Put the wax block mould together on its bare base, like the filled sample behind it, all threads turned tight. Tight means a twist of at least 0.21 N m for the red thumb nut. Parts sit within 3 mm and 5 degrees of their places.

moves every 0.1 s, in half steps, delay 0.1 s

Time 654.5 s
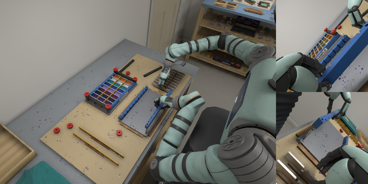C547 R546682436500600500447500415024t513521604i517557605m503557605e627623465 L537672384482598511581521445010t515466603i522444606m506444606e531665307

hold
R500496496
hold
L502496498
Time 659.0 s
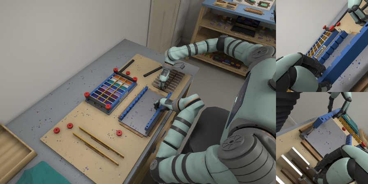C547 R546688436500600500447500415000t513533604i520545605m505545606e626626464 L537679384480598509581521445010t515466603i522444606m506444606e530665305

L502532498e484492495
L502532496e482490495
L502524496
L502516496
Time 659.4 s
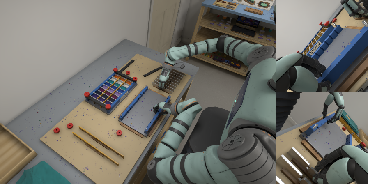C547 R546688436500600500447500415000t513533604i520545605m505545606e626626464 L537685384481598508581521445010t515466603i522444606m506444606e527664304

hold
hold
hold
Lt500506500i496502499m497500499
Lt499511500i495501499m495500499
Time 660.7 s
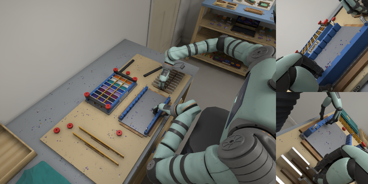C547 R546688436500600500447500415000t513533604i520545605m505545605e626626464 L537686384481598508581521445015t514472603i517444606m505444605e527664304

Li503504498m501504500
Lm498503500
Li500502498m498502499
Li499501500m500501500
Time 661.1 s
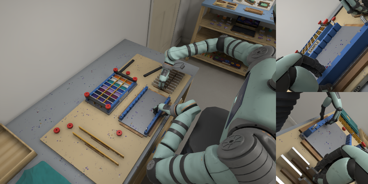C547 R546688436500600500447500415000t513533604i520545605m505545605e626626464 L537687384481598508581521445015t514471603i521444605m505444606e527664304

Lt500501500i499500501m502500500
Lt500502500i499499501m501499500
Lt500503500i499499500m501498499
Lt500503500i499498500m500498499
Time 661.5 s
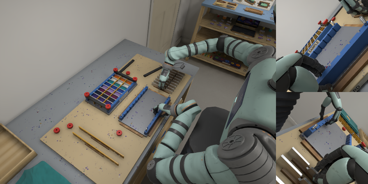C547 R546688436500600500447500415000t513533604i520545605m505545606e626626464 L538687384481598508581520445018t514472603i520442606m507442606e527664304

Lt500506500i500495499m500495499
Rt500510497i498494498m500494497 Lt499507501
Li500498500m499498500
Lt499505501
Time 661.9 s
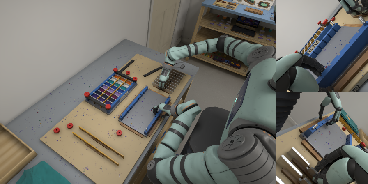C547 R546688436500600500447500415000t512533604i519545605m505545605e626626464 L538687384481598508581520445029t513479603i520437605m507437605e527664304

Li500501500
hold
hold
R500490498 L494472494500504500500
R500478496 L487450487500510500500
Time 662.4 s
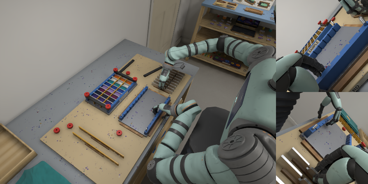C547 R546687436500600500447500415000t512533604i519545605m505545605e626626464 L537686384481598508581520445032t513482604i520438605m506438605e527664304

R500454496 L478456476498520500500e450464474
R497432492 L466468468494530500500
R491420481 L461478463494534498500
R484418471500498498500 L461482461496534498500
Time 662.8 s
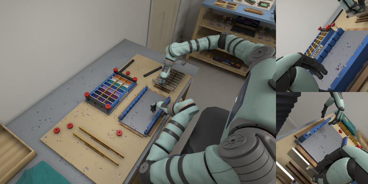C547 R545676435500600500447500416000t512533604i519545605m505545605e626619466 L531678379483598509570519431032t513482604i520438605m506438605e513652295

R473432454 L461484463496534498500
R466456437 L461484463494534498500
R465498435 L461484463494534498500e465414431
R470534444 L462484465494534496500e475416434
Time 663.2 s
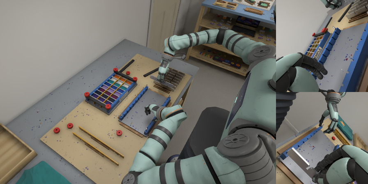C547 R539665425501600501447501415000t512533604i519545605m505545605e617616465 L523675370486599509549515414032t513482604i520438605m506438605e502634279

R482552465 L462486467494534496500e486422437
R493556483 L462484467496534498500e494424441
R500534494 L464484465496534498500
L466486466496534496500
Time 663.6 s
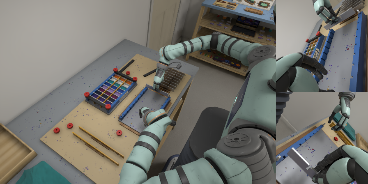C547 R535677418501600500447501415000t512533604i519545605m505545605e613623462 L513672362491599508522510403032t513482604i520438605m506438605e501617266

L464484467496534496500
L462484467494534498500
L462484467494534498500
L462484467496534498500
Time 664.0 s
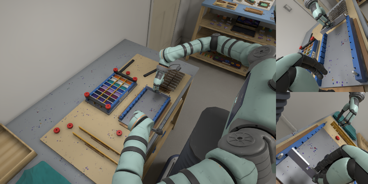C547 R535677418501600500447500415000t512533604i519545605m505545605e613623462 L505669356495600506500506400032t513482604i520438605m506438605e502602259

L460484467496534498500
L462484465494534500500
L464484465494534498500
L466484468494534498500
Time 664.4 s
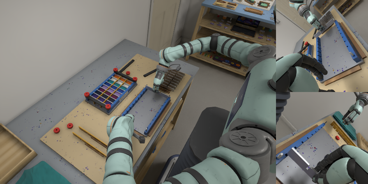C547 R535677418501600500447500415000t512533604i519545605m505545605e613623462 L495666347498600504472503404032t513482604i520438605m506438605e503598257

L464484467496536498500
L466486470496534498500
L474498476496526498500
L483510483496518498500
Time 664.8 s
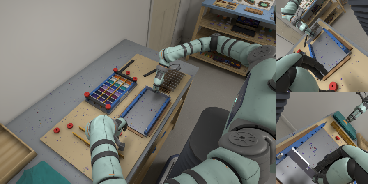C547 R535677418501600500447500415000t512533604i519545605m505545605e613623462 L488664341500600502451501413032t513482604i520438605m506438605e502599258

L493508491498510500500
hold
L504498500
hold
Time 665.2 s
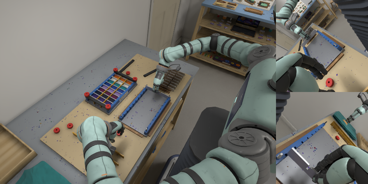C547 R535677418501600500447501415000t512533604i519545605m505545605e613623462 L486666340500600501446501416032t513482604i520438605m506438605e502601259

hold
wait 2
R502498500 L504496502
hold
hold
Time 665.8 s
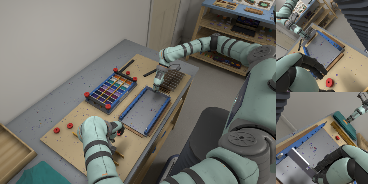C547 R535677418501600500447501415000t512533604i519545605m505545605e613623462 L486666340500600501446501416032t513482604i520438605m506438605e502601259

hold
R502498500504500502500
R502500498506502504500
R504502498504502502500
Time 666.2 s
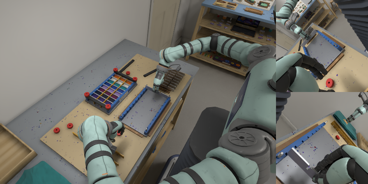C547 R535677418499600503447502415000t512533604i519545605m505545605e613623462 L486666340500600501446501416032t513482604i520438605m506438605e502601259

R504506500
R504506498
R504502498 L502498500
R504502498498500498500
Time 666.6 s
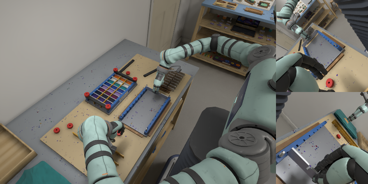C547 R535679418499600503446502416000t512533604i519545605m505545605e613624462 L486666340500600501446501416032t513482604i520438605m506438605e502601259

R502504500496500496500
R502504500
hold
hold
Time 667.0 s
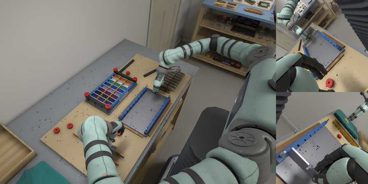C547 R535680418501600501447502416000t512533604i519545605m505545605e613625462 L486666340500600501446501416032t513482604i520438605m506438605e502601259

hold
R502508500
R500520500500500498500
R500520500
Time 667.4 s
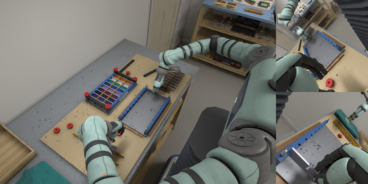C547 R535683418502600501447502416000t512533604i519545605m505545605e613626461 L486666340500600501446501416032t513482604i520438605m506438605e502601259

R502512500
R502504500
hold
hold
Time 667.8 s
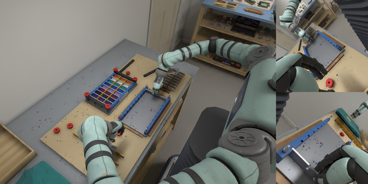C547 R535685418502600501447502416000t512533604i519545605m505545605e612627461 L486666340500600501446501416032t513482604i520438605m506438605e502601259

Rt501508497i500496498m500496498
Rt500503499i500499499m500499499
Rt500499500i500501500m500501500
Rt500499500i499501500m500501500
Rt500498500i499502500m500502500
Rt500498500i500502500m500502500
Rt500496500i500504500m500504500
Rt500497500
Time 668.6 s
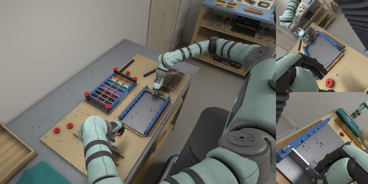C547 R535685418502600501447502416006t512530605i519548605m506548606e612627461 L486666340500600501446501416032t513482604i520438605m506438605e502601259

Ri501502500
Rt501500500
hold
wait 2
R502496500e496496506 L502494500e498498502
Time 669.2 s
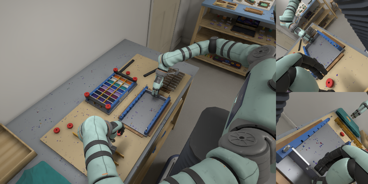C547 R535685418502600501447502416010t513528605i520551605m506551606e612627461 L486666340500600501446501416032t513482604i520438605m506438605e502601259

Re495500510 Le498502500
R502494500e497510510 Le498512498
Re497514512 Le498514496
Re495516514 Le498518496
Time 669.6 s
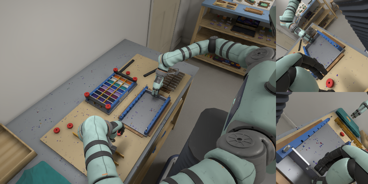C547 R535684418502600502447502416010t513528605i520551605m506551606e612629463 L486666340500600501446501416032t513482604i520438605m506438605e501602258

Re495518514 Le498520494
Re495518514 Le498520496
R502496498e493518514 Le498522496
R502498498e493516514 Le498522498
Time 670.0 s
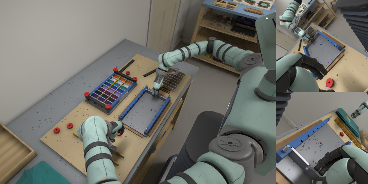C547 R535684418502600502446502416010t513528605i520551605m506551606e611633466 L486666340500600501446501416032t513482604i520438605m506438605e501607257

Re495514510 L502496500e498518498
Re495512508 Le498514500
R502498500 L504498498
hold
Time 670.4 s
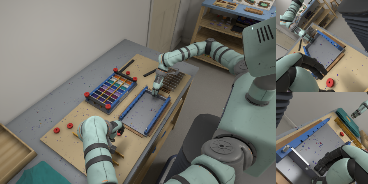C547 R535685418502600502446502416010t513528605i520551605m506551606e611635468 L486666340500600501446501416032t513482604i520438605m506438605e501609256

hold
R504500498
hold
hold
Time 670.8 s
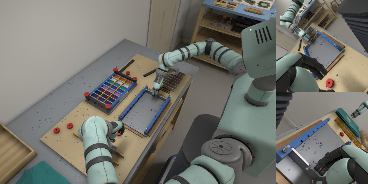C547 R535684418502600502447502416010t513528605i520551605m506551606e611635468 L486666340500600501446501416032t513482604i520438605m506438605e501609256

R502476502 L482518505t500499500i500502500m500503500
R506454506 L459538509t500493500i500507500m500508500
R514446523 L445552512t500496500i500504500m500504499
R527448544 L439560512t500490498i499504499m499504498
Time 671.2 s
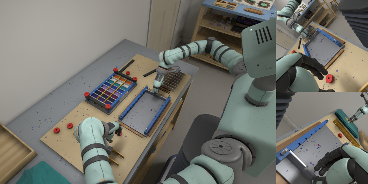C547 R536678419502600502447502416010t513528605i520551605m506551606e613630469 L480672341501600501446501416024t513479604i520442605m506443606e498615261

R538476559498500502500 L445554510t500500501i500502500m500502500
R543508567 L457540511t500498501i500504501m500503501
R543524569498498502500 L477522506t500499501m500503501
R541530565 Li500501500m500501500
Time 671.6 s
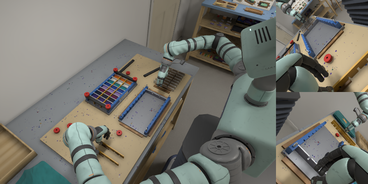C547 R544676433501600501447501415010t513528605i520551605m506551606e626628471 L468683344501600501446501416018t513476605i520446606m505446605e494622268

R531532546 Lt501484495i499508497m500508497
R518530525 Lt500498500i500502500m500502500
R507518511 Lt500495498i500504499m500503499
Lt499506502i501498501m500498501
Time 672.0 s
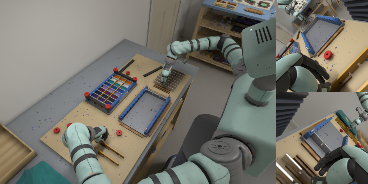C547 R549682442500600500447500415010t513528605i520551605m506551606e631630471 L468683344500600501446501416005t513468603i519450605m505450604e494622268

hold
hold
hold
hold
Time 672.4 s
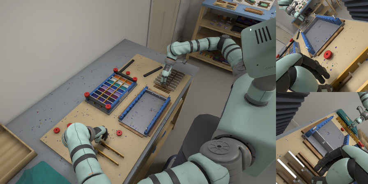C547 R549683442500600500447500415010t513528605i520551605m506551606e631629471 L468683344500600501446501416011t512472605i520449605m506449605e494622268

R502510498
R500524498500502502500
R502524498
R502516500500500500500
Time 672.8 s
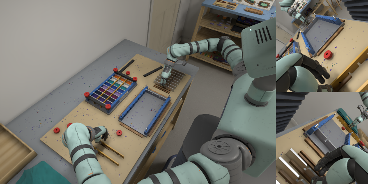C547 R549687441500600500446500416010t513528605i520551605m506551606e631632471 L468683344500600501446501416011t512473605i520449605m506449605e494622268

hold
R502500498
hold
hold
Rt500503500i500498500m500496500
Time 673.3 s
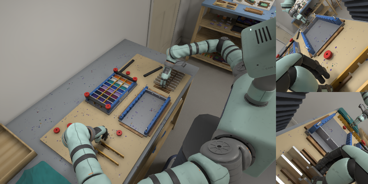C547 R549688441500600500447500415010t513528605i520551605m506551606e631633471 L468683344500600501446501416011t512473605i520449605m506449605e494622268

Rt500505500i500496500m500494500
Rt500505500i500495500m500494499
Rt500505500i500495500m500494499
Rt500501500i500495500m500499500
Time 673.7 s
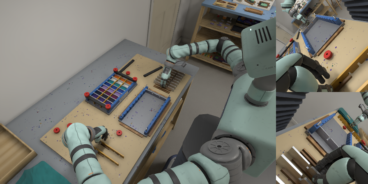C547 R549688441500600500447500415002t513532605i520546606m506546606e631633471 L468683344500600501446501416011t512473605i520449605m506449605e494622268

Rt500503499i500499500m499498499
Rt501508497i499498499m499496498
Rt501512496i499497498m499494497
Rt501512496i499495498
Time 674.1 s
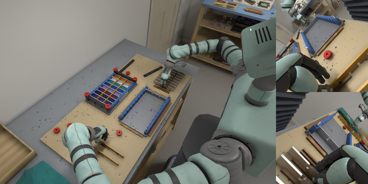C547 R549688441500600500447500415000t513533605i520546606m505545606e631633471 L468683344500600501446501416011t512473605i520449605m506449605e494622268

R502496500i499494498m500493497
R502490500
R502478498
R498456494
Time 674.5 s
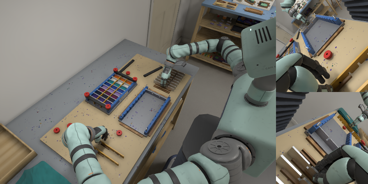C547 R549686441500600500447500415000t513533605i521545606m506545606e631631471 L468683344500600501446501416011t512473605i520449605m506449605e494622268

R493436485
R482432465
R470438444
R459460429
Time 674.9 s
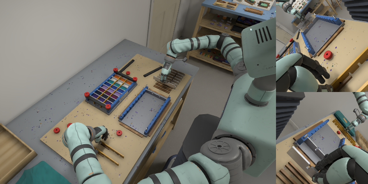C547 R545673434500600500447500415000t513533605i520545606m506545606e626626471 L468683344500600501446501416011t512473605i520449605m506449605e494622268

R452482420
R452496416
R456506421
R470522442e447520486
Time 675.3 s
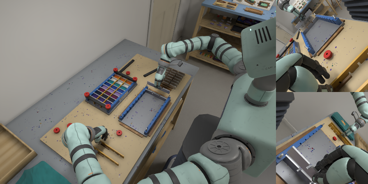C547 R534672417501600500447501415000t513533605i520545606m506545606e609629469 L468683344500600501446501416011t512473605i520449605m506449605e494622268

R484536469e471524490
R495526488e488520493
Re498508498
hold
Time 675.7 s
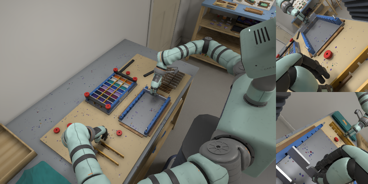C547 R531677412500600500447500415000t513533605i521545606m506545606e606632467 L468683344500600501446501416011t512473605i520449605m506449605e494622268

hold
R502500500499500508500
R502502500499500512500
R502504500497500508500
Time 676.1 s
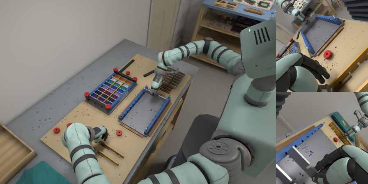C547 R531678412495600500447497415000t513533605i521545606m506545606e608633468 L468683344500600501446501416011t512473605i520449605m506449605e494622268

R502506500
R504504498
R506502496
R504504498500500498500
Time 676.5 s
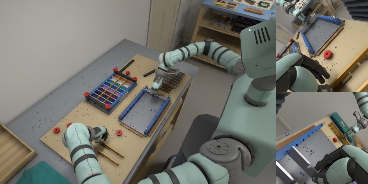C547 R531679412494600499447496415000t513533605i521545606m506545606e608635468 L468683344500600501446501416011t512473605i520449605m506449605e494622268

R502506500498500496500
hold
hold
hold
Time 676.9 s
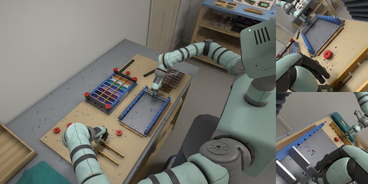C547 R531681412496600498447496415000t513533605i521545606m506545606e608635468 L468683344500600501446501416011t512473605i520449605m506449605e494622268

R500508500498500500500
R500520500
R502520500
R502512500
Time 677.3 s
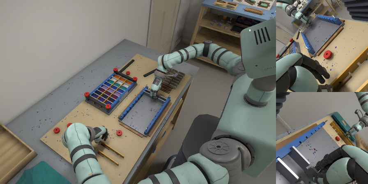C547 R531685412497600497447496416000t513533605i521545606m506545606e608638467 L468683344500600501446501416011t512473605i520449605m506449605e494622268

R502504500
R502500500
hold
hold
Rt501506498i499497499m499497498
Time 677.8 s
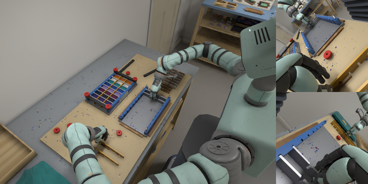C547 R531685412496600497447496416000t513533605i520545606m506545606e608638467 L468683344500600501446501416011t512473605i520449605m506449605e494622268

Rt501500500i500499500m500499500
Rt500499500i500501500m500501500
Rt500499500i500502500m500502500
Rt500498500i500503500m500503500
Rt500497500i500503500m500503500
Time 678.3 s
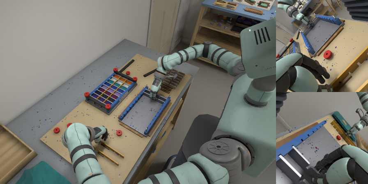C547 R531685412496600497447496416003t513531605i521547606m506547606e608638467 L468683344500600501446501416011t512473605i520449605m506449605e494622268

Rt500496500i500504500m500505500
Rt500498500m500503500
hold
Rm499500500
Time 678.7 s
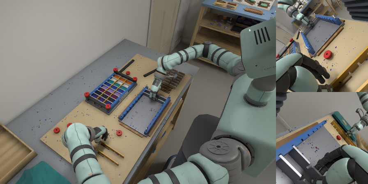C547 R531685412496600497447496416011t513528605i521551606m506551606e608638467 L468683344500600501446501416011t512473605i520449605m506449605e494622268

Rm499500499
hold
Ri499500500
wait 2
R506468504
R513442517500500498500
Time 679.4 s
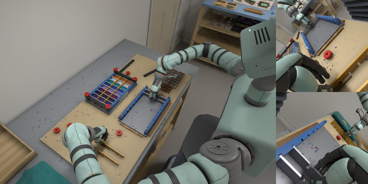C547 R532681413497600497447496415011t513528605i520551606m505551605e608637467 L468683344500600501446501416011t512473605i520449605m506449605e494622268

R529452544
R547474570502500498500
R554494584502500498500
R556508590502500498500
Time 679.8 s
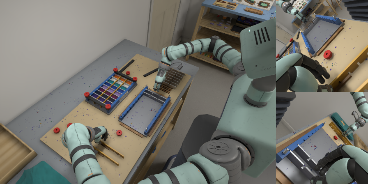C547 R541677429498600498447497416011t513528605i520551606m505551605e620630471 L468683344500600501446501416011t512473605i520449605m506449605e494622268

R556512590502500496500
R552514584
R542520563
R527526540502500498500
